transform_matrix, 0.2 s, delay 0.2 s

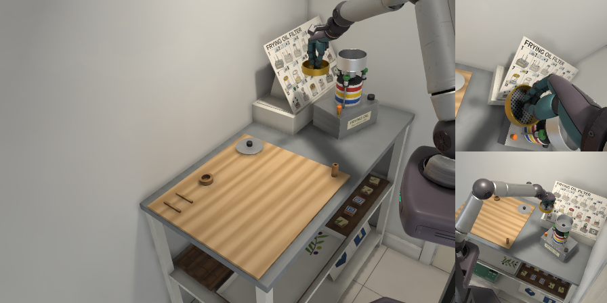R 509 -458 1188, 3 -5 -100, 75 -66 6, 3, tips 15 37 124, 24 55 125, 6 56 125, -10 43 56, -22 42 51. Base. Camera 198 854 1769, 39 -71 -59, -90 -42 -8
matrix: 0.661 0.750 0.031 0.509 0.750 -0.659 -0.052 -0.458 -0.019 0.058 -0.998 1.188; gripper: 0.003; thumb: 0.015 0.037 0.124; index: 0.024 0.055 0.125; middle: 0.006 0.056 0.125; ring: -0.010 0.043 0.056; little: -0.022 0.042 0.051
base: 0.000 0.000 0.000

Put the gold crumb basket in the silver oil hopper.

matrix: 0.773 0.634 0.017 0.446 0.633 -0.771 -0.068 -0.534 -0.030 0.064 -0.998 1.247; gripper: 0.000; thumb: 0.016 0.057 0.116; index: 0.022 0.045 0.121; middle: 0.005 0.047 0.121; little: -0.021 0.041 0.052
